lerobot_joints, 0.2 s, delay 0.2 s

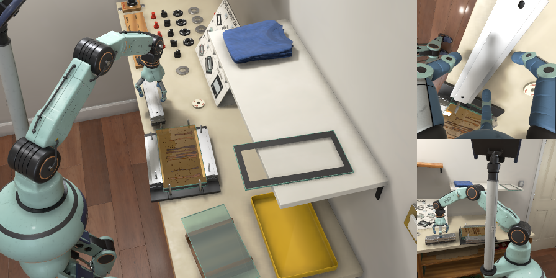R joints -46 50 68 -3 59 48, 408 460 90, -6 1 -100, 100 0 -6, 89, tips 0 -52 146, 46 26 147, -45 26 147. Torso joints 284. Base. Camera 296 -1136 1491, 14 67 -73, 97 -24 -3
{"j1.pos": -46.2, "j2.pos": 49.6, "j3.pos": 68.0, "j4.pos": -2.9, "j5.pos": 59.2, "j6.pos": 47.7, "grip.pos": 63, "thumb_x.pos": 0.0, "thumb_y.pos": -52.3, "thumb_z.pos": 146.4, "index_x.pos": 45.6, "index_y.pos": 26.3, "index_z.pos": 146.8, "middle_x.pos": -45.5, "middle_y.pos": 26.5, "middle_z.pos": 146.8, "t1.pos": 284.0, "forward.pos": 0.0, "left.pos": 0.0, "turn_left.pos": 0.0}

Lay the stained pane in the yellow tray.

{"j1.pos": -46.3, "j2.pos": 48.9, "j3.pos": 67.8, "j4.pos": -2.9, "j5.pos": 60.2, "j6.pos": 47.7, "grip.pos": 62, "thumb_x.pos": 0.0, "thumb_y.pos": -53.0, "thumb_z.pos": 146.9, "index_x.pos": 45.4, "index_y.pos": 26.1, "index_z.pos": 146.8, "middle_x.pos": -45.5, "middle_y.pos": 26.1, "middle_z.pos": 146.4, "t1.pos": 283.9, "forward.pos": 0.0, "left.pos": 0.0, "turn_left.pos": 0.0}
